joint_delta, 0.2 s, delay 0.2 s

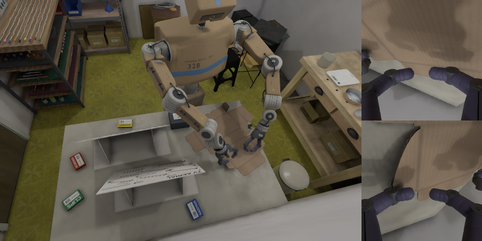R joints 88 7 -112 45 -34 18 48, 613 -71 40, 35 47 -81, -14 88 45, 20, tips 0 -18 130, 0 18 131. L joints 87 7 -115 48 -27 15 46, 618 53 39, 39 -50 -77, 26 87 -43, 20, tips 0 18 130, 0 -18 131. Torso joints 509. Base. Camera 757 -509 973, -44 27 -85, 44 90 6

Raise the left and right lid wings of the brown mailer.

R460442488404529538490501t500500500i500500500 L461453497424524525488501t500501500i500500500 B500500500
